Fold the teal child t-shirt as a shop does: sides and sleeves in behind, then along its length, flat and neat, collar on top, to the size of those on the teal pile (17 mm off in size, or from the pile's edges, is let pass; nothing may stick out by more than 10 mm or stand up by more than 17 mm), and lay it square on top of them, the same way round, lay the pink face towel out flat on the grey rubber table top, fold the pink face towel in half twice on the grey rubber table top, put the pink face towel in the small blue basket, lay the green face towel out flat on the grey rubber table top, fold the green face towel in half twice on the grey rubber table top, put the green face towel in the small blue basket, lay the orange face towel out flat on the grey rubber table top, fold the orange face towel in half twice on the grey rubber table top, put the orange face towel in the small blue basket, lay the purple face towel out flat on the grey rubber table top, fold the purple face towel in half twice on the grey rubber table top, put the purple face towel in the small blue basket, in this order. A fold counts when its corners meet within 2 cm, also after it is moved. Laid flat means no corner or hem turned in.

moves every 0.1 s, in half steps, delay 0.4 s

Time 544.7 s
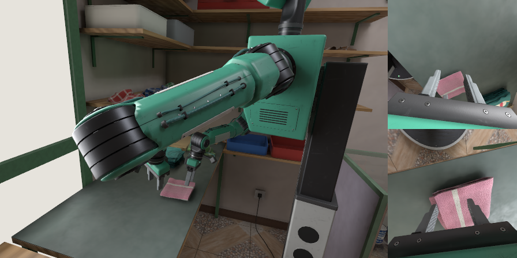C517 R506638484479597486472480406061e583581559 L473611437494594532432472568049e477530330

R501500502 L499494506526480500500
R501502502 L499494506526482500500
R503502500 L499492506524482502500
R503502500 L498492504524482502497
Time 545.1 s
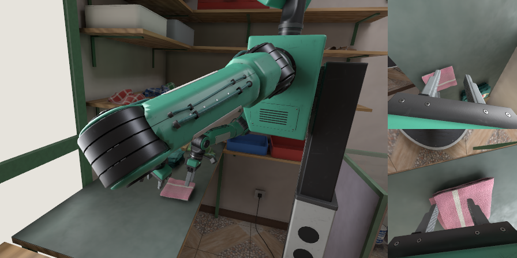C517 R506639484479597485472480406061e583581559 L472610438487586550422460548049e482530324

L498492504526482500500
R503500500 L498494504526480500500
R503500500 L499494506524480502500
R503502500 L499494506524480502500
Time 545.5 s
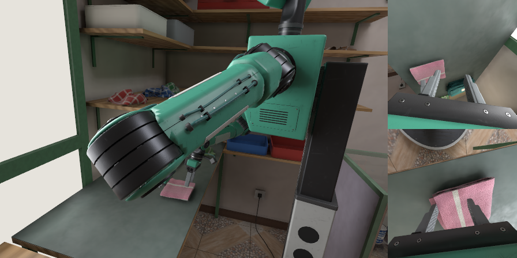C517 R506640484479597485472480406061e584581558 L471609439478575562417452528049e488531320

L498492504526482500500e537532489
R501500502 L497492502524482499500
L497494502518486501500
L498496501511490501500
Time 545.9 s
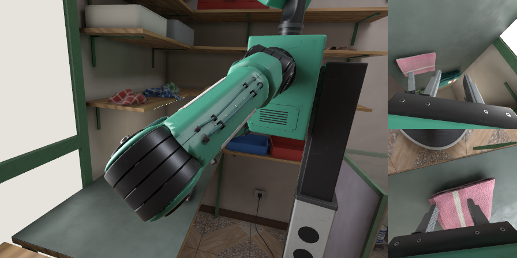C517 R506640484479597485472480406061e584582558 L470608440468562572414449507046e495536316

L501496502507494502500
R503500500 L501498502
hold
L501498502500500500500
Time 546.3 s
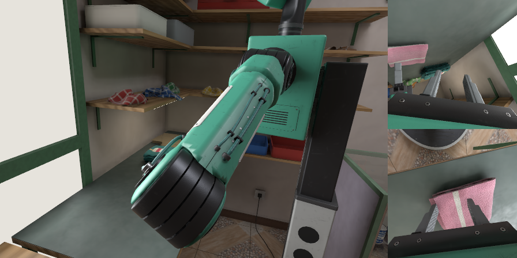C517 R506640484479597485472480406061e584582558 L469607440459550577415450487046e503543314

hold
R503508500499500498500
R503514500
R502510499
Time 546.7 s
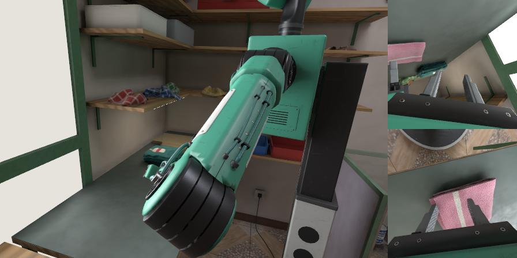C517 R506641484479597485472480406061e584582558 L469607441457547577415449483046e506545314

hold
R501500502498500501497
R501500502498500501509
L503498500
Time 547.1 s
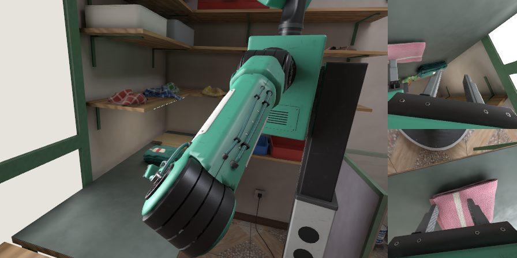C517 R506642484480597485472480406061e584582558 L469607441457547577415449483046e506545314

hold
hold
hold
hold
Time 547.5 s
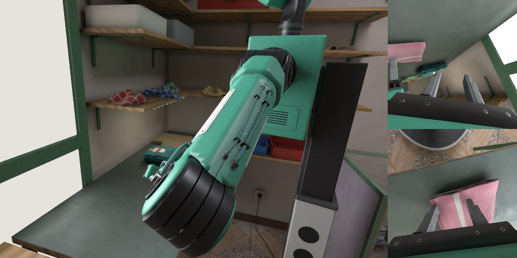C517 R506643484479597485472479406060e584582558 L469607441457547577415449483046e505545314

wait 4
R503502500
hold
hold
hold
R503500500
R505500496
R505500494
R507500492
R507500492
R508500491
R507500492
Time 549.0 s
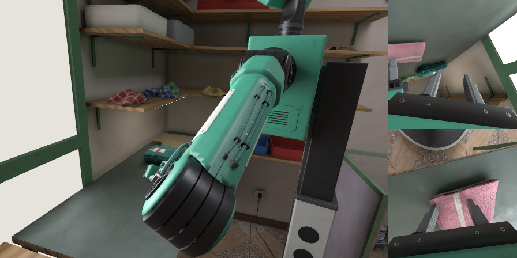C517 R506643484479597485472479406060e584582557 L469607441457547577415449483046e505545314

hold
hold
hold
R505478496497498500500
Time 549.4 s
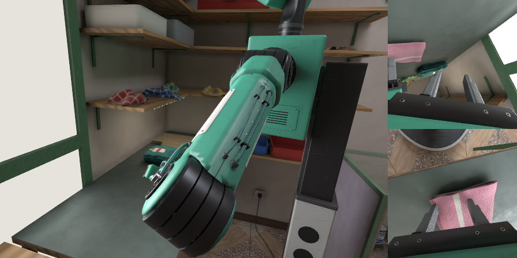C517 R506643483479597485472479406061e584583557 L469607441457547577415449483046e506545314

R505458496497496500497
R503458498499486498500
R503468498500474497500
R503476498502468496500
R500480497502468496497
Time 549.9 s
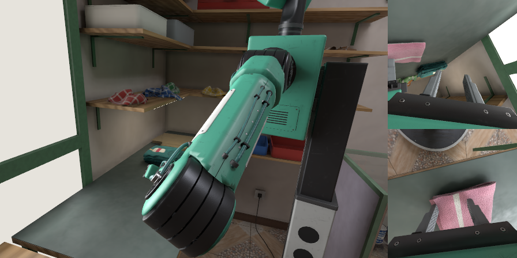C517 R507641482480597484472479406060e584583557 L469607441457547577415449483046e506545314

R501484494502468496500
R504488495503468498500
R504490495503468498500
R504492495502468496497e469480506
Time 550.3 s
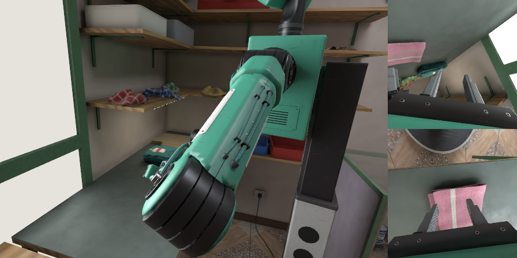C517 R507635482483597482485480403058e580579560 L469607441457547577415449483046e506545314

R502496496504468499500
R500498497507470502500
R502498496508470504500
R500498497511470507500
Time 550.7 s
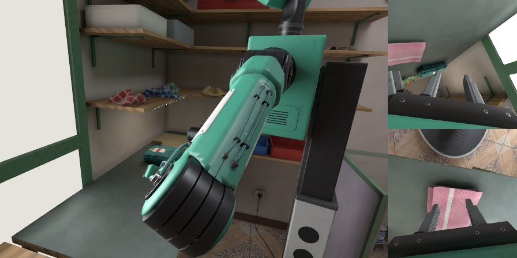C517 R507632481490598481509482402055e574576561 L469607441457547577415449483046e506545314

R502500499512472506500
R502500499512472506496
R502498496511472507500
R502498496511470507496
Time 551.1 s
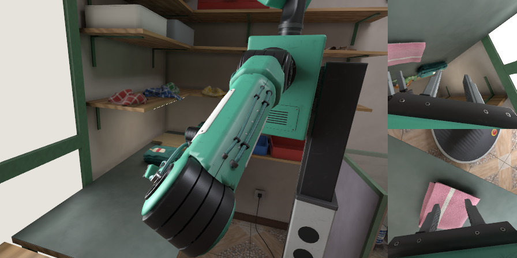C517 R507631480494598483532486406052e568572562 L469607441457547577415449483046e506545314

R502498496512470506500
R501500494512472506500
R501500494512472509500
R501500494512470509500
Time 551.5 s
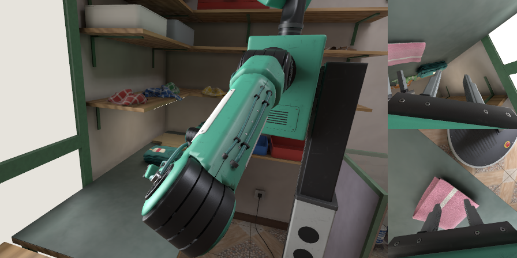C517 R507631479492599491555497416048e564570561 L469607441457547577415449483046e506545314

R504502495512470506500e475484497
R504502495512472506497
R502502493511472507500
R502502493511470507500
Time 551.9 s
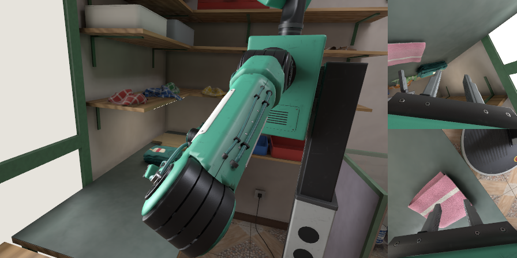C517 R507632478488599498572507431047e559568560 L469607441457547577415449483046e506545314

R501502494512470506500
R502504493512472506500
R502502493509478505500
R502500496505486504500
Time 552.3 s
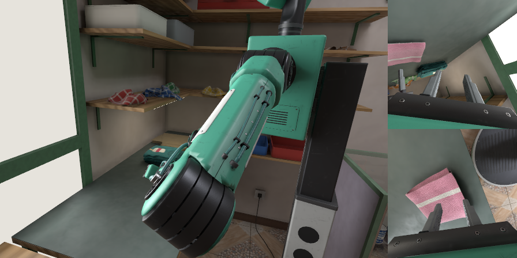C517 R507632476483599503583516447044e555565559 L469607441457547577415449483046e506545314

R502500499
R503500500500498500500
hold
hold
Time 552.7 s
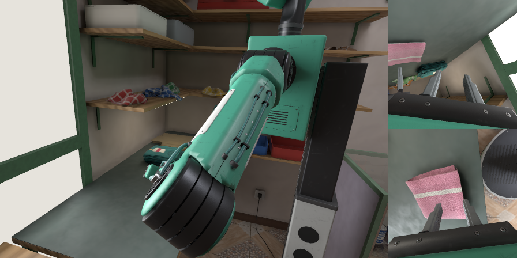C517 R507633475477597508592524470044e551563557 L469607441457547577415449483046e506545314

hold
hold
R503506500500500503500
R503516500
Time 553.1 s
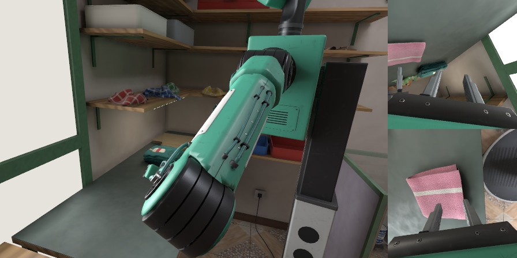C517 R507633474476597508593525473044e550563557 L469607441457547577415449483046e505545314

R504524502500500503500
R502528503501500504500
R502532503501500504500
R503530500501500504500
R503524500
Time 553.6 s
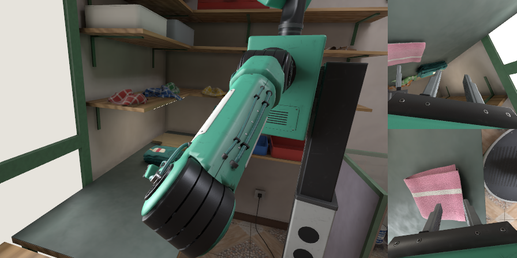C517 R507636474475597508593526473044e551564557 L469607441457547577415449483046e505545314

R502516503
hold
R503500500
hold
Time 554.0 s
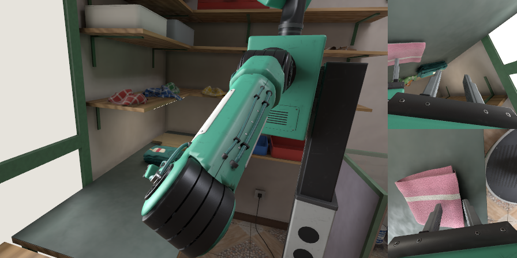C517 R507643475472596508592529473044e553567555 L469607441457547577415449483046e505545314

hold
R503500500
R503502500
R501502502
R501502502
R501504502
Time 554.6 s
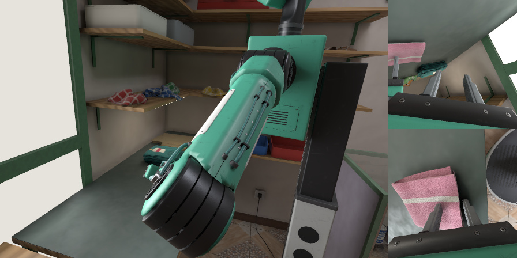C517 R507644475472596508592529473044e554568555 L469607441457547577415449483046e505545314

R501504502
hold
hold
hold
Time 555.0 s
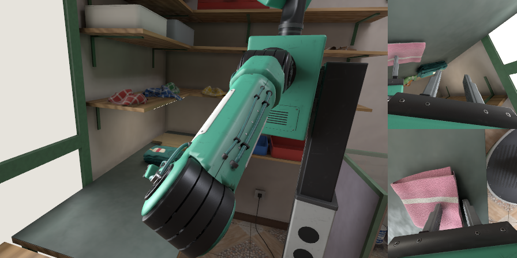C517 R507645475472596508592529473044e554568555 L469607441457547577415449483046e505545314

R501502502501500502500
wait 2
R501504502500500500493
R498502501501500504500
R497502502502500509493
R495500504503500510500
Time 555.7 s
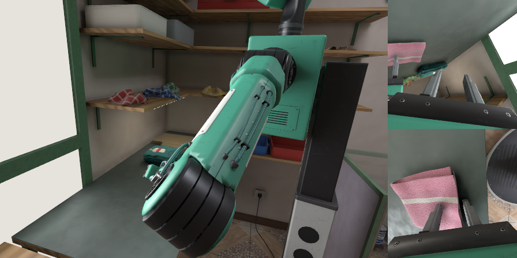C517 R507645475472596508592529473044e554568555 L469607441457547577415449483046e506545314

R495500504504500512493
R492500503504500515500
R492498503504500515493
R494498505504500512500
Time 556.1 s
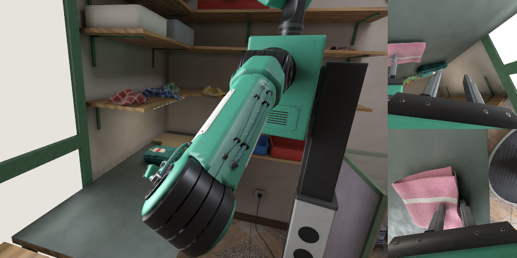C517 R506645475469595509591532473030e554568555 L469607441457547577415449483046e505545314

R494500505503500510493
R492500503
R494500505501500502494
R495500504501500502500
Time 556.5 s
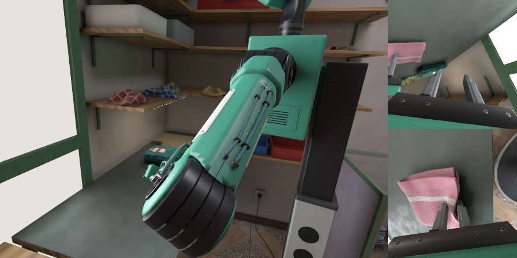C517 R505645475460591511587541474019e555569554 L469607441457547577415449483046e505545314

R497502502500502503496
hold
R500502503500500500496
R500502503500500500504
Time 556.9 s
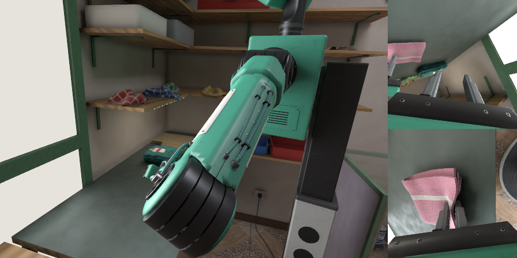C517 R504644476457589512586545475011e555569554 L469607441457547577415449483046e505545314

R498502501501500502504
hold
hold
hold
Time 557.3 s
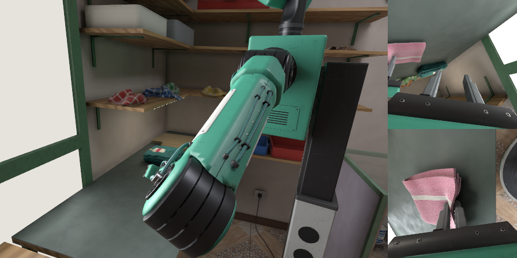C517 R504644476457589513586545475010e555569554 L469607441457547577415449483046e505545314

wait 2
Re516512498
Re543536494
Re564552488
R502504503e571554483
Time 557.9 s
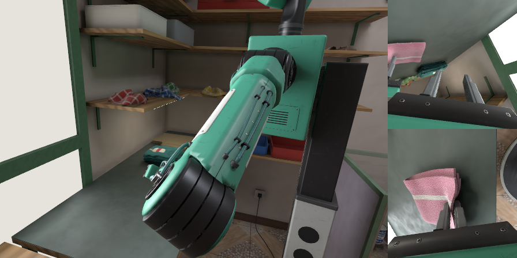C517 R504644476456589513585546475010e555570554 L469607441457547577415449483046e505545314

R502504503500500500500e571552478
Re571552470
Re571548465
Re569544459
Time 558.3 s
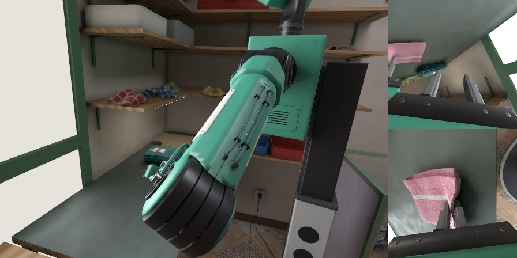C517 R504644475456589513585546475010e563576553 L469607441457547577415449483046e505545314

Re568542454
R504504502e565540450
Re564536445
R501504502e562532439
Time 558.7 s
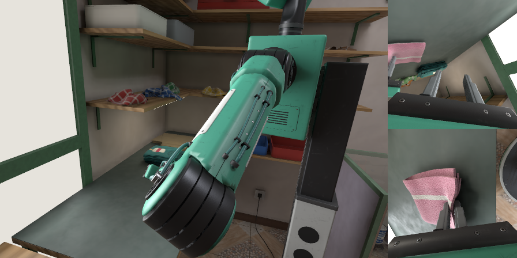C517 R504644475457589513586545475010e578587547 L469607441457547577415449483046e505545314

Re553524441
R504504502
hold
hold
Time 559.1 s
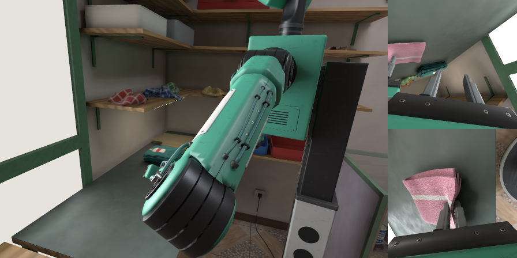C517 R504644476456589513585546475010e592595536 L469607441457547577415449483046e505545314

R502504503
R502496503
R500480503
R496462505500500497500
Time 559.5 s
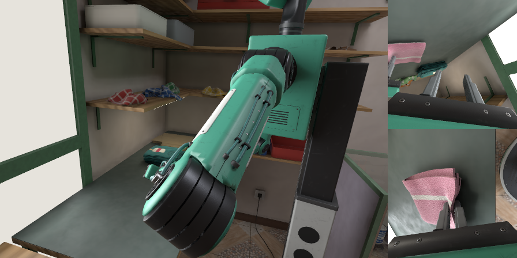C517 R504644476456589513585546475010e599598529 L469607441457547577415449483046e505545314

R491442507
R483432508
R475432510500500503500
R467436513501500504500
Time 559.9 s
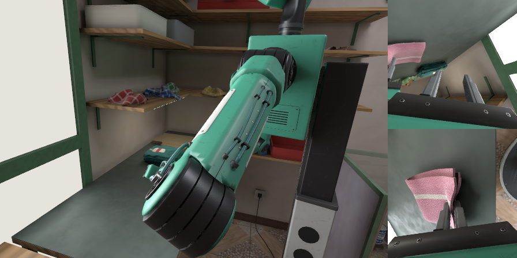C517 R503641476456589513585545475009e599598529 L469607441457547577415449483046e505545314

R462440517502500506500
R465440517502500509500
R473438521503502510500
R483436524504506512500
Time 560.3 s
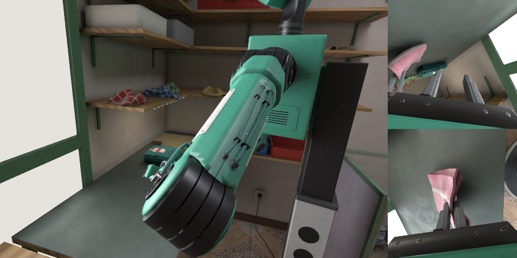C517 R499627478456589513585546475009e594597530 L469607441457547577415449483046e506545314

R492434532504508512500
R499440534504508512500
R501454530503506510500
R503472520502504506500
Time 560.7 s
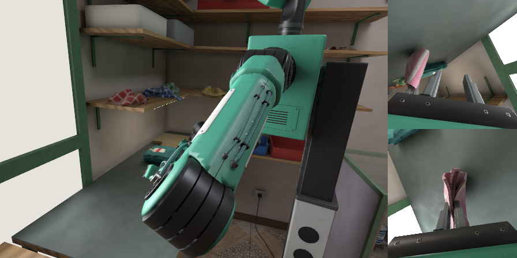C517 R492616481452587514583550475009e587595531 L469607441457547577415449483046e506545314

hold
R503496500
hold
hold
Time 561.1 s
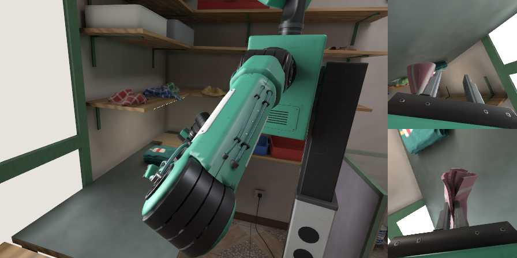C517 R491603488446582520577558472009e585594534 L469607441457547577415449483046e506545314

hold
hold
hold
hold
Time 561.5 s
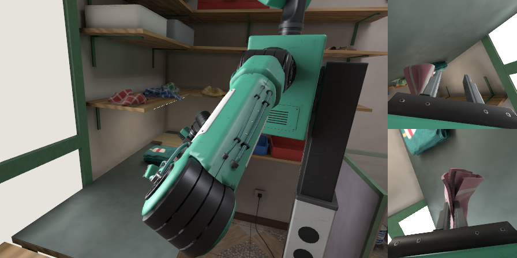C517 R491602489446582520577558472009e585594535 L469607441457547577415449483046e506545314

hold
hold
hold
hold
